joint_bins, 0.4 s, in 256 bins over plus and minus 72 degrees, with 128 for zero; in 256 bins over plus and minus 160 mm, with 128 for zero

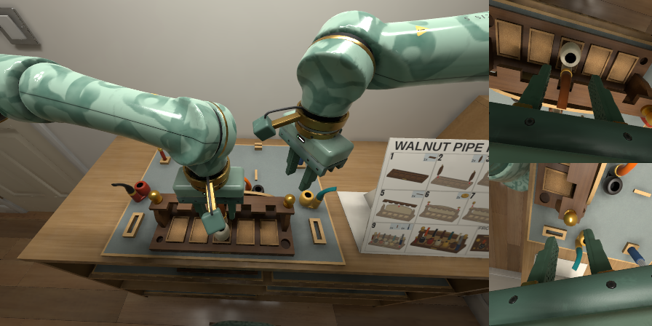R joints 126 31 -102 119 -100 97 116, 400 -97 224, 1 0 -100, 88 47 1, 34. L joints 113 26 -99 127 127 -96 -50, 352 65 159, 0 0 -100, -2 100 0, 50. Torso joints 272. Base. Camera 173 3 506, 68 2 -73, 3 -100 0

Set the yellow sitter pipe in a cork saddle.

128 128 128 128 128 128 128 77 128 128 128 128 128 128 128 117 128 119 162 128
